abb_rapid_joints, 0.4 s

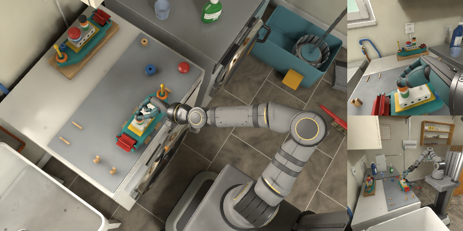R joints 96 52 78 133 3 -12 3, 502 -50 150, 45 66 -60, 83 -55 2, 0, tips 15 30 105, 14 49 105, 5 37 62. Torso joints 578. Base. Camera 244 220 1264, 14 -28 -95, -82 -57 5
MoveAbsJ [96.4,51.8,78.3,133.4,2.5,-12.4,2.7], vmax, fine, tool0;
g_MoveTo 0.2;
Set_thumb [15.4,29.9,105.0];
Set_index [13.5,48.6,105.2];
Set_middle [5.5,36.9,62.5];
Set_torso [577.7];
Set_base [0.0,0.0,0.0];

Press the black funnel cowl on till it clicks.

MoveAbsJ [96.7,51.1,78.7,133.2,2.9,-11.7,2.8], vmax, fine, tool0;
g_MoveTo 2.6;
Set_thumb [6.2,26.1,103.9];
Set_index [11.3,52.5,105.1];
Set_middle [4.7,36.9,62.0];
